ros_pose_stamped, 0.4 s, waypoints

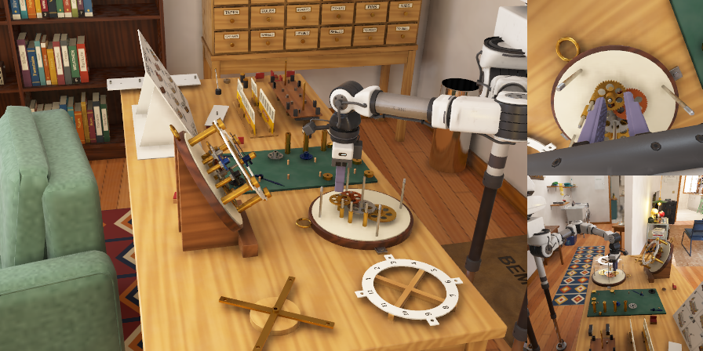R 680 111 91, 1 0 -100, -27 -96 0, 25. Base. Camera 1078 1433 848, -14 -87 -48, -99 15 2
pose: {position: {x: 0.6801, y: 0.1108, z: 0.0913}, orientation: {x: 0.990, y: -0.139, z: 0.003, w: 0.001}}
gripper: {position: 0.0247}
base: {forward: 0.0000, left: 0.0000, turn_left: 0.000}

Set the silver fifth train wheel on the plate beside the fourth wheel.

pose: {position: {x: 0.7309, y: -0.0424, z: 0.0892}, orientation: {x: 0.968, y: -0.252, z: 0.000, w: 0.000}}
base: {forward: -0.0001, left: 0.0002, turn_left: 0.000}
